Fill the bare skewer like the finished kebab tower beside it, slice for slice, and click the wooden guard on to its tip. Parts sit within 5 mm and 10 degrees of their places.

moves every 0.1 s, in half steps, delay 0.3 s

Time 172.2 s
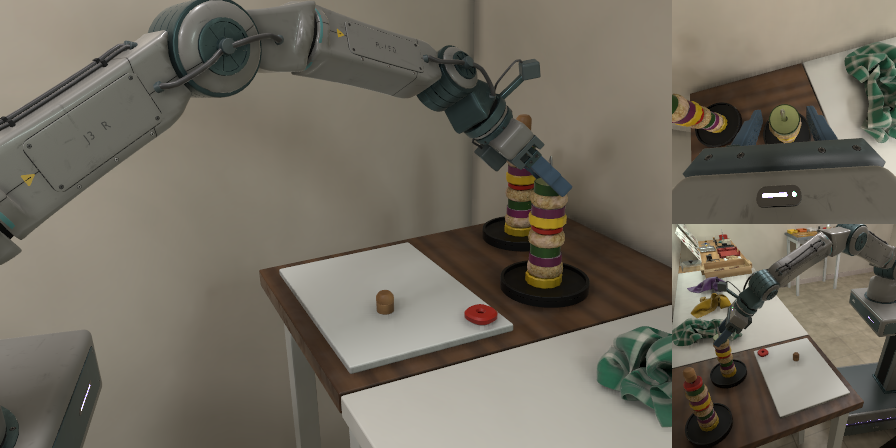C521 R576578486570571509513500401063e464516431

R435514470500506500500
R433524459500516500500
R442532458499526502500e441478537
R455534460499532502500e451500544
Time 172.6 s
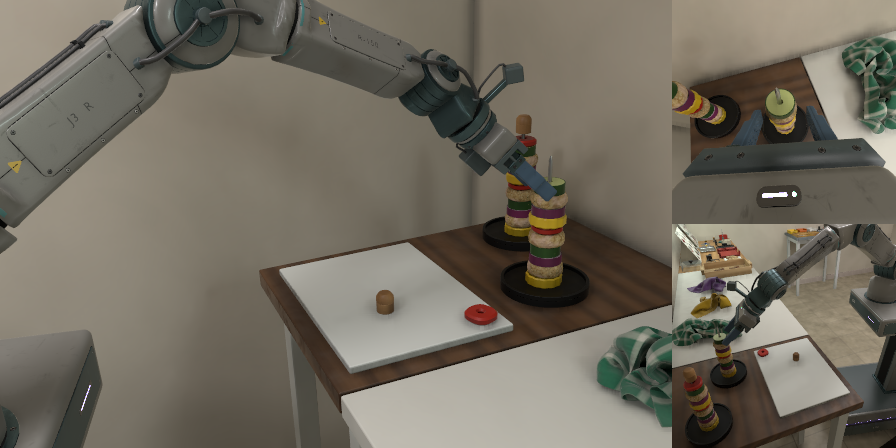C521 R566579482570570508512500401063e456507432

R465532462500536500500
R470532465500536500500
R475530466500536500500
R477532467498536499500
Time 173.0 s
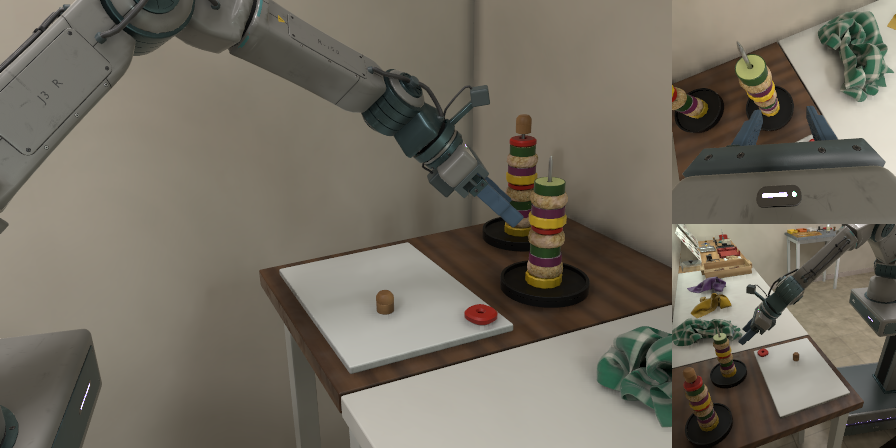C521 R556586474570571494491500400063e446505440

R477536467498536499500
R475542469500536500500
R477544467500532500500
R480544469500528500500
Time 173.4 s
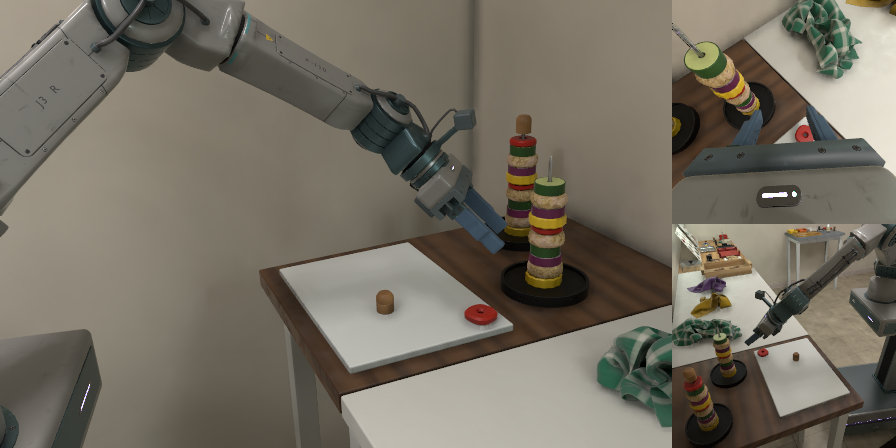C521 R551593467567571476466500406063e442510446

R482540473500520500500
R488532482
R492518490
hold
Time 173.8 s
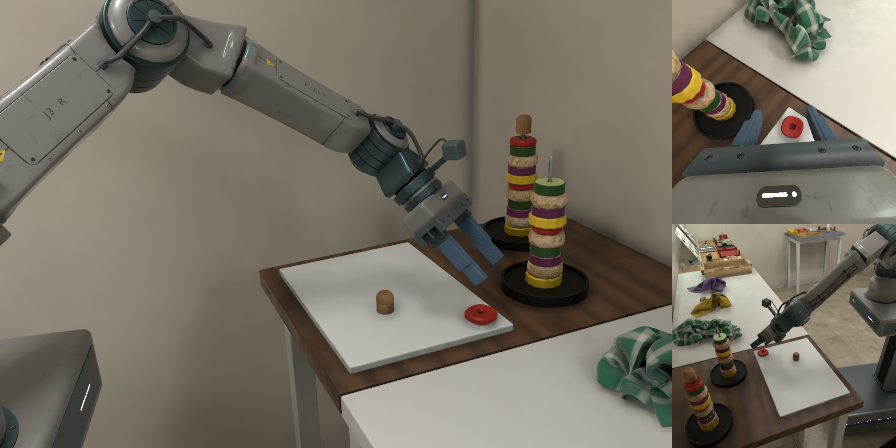C521 R547602461560571463447500415063e442517450

R499502497
hold
hold
R500508500500500500497
